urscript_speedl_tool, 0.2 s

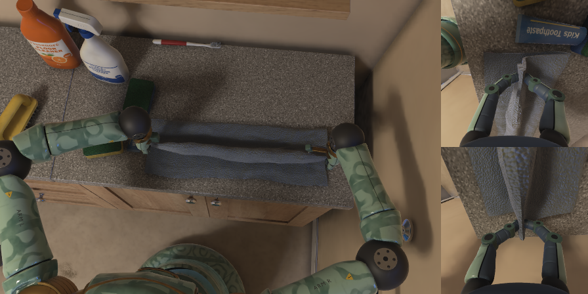R 250 1003 263, 0 100 0, 9 0 100, 0, tips 0 4 94, 0 14 94. L -180 1002 299, 0 100 0, 8 0 100, 0, tips 0 15 95, 0 4 95. Camera 1062, -1 96 29, 100 1 0

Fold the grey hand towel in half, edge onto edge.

speedl(in_tool([-0.002, -0.076, 0.072, 0.00, 0.00, -0.05]), a=5) # right
rq_move(255) # right
set_thumb([0.000, 0.000, 0.000]) # right
set_index([0.000, 0.000, 0.000]) # right
speedl(in_tool([0.000, -0.085, 0.072, 0.00, 0.00, 0.00]), a=5) # left
rq_move(255) # left
set_thumb([0.000, 0.000, 0.000]) # left
set_index([0.000, 0.000, 0.000]) # left
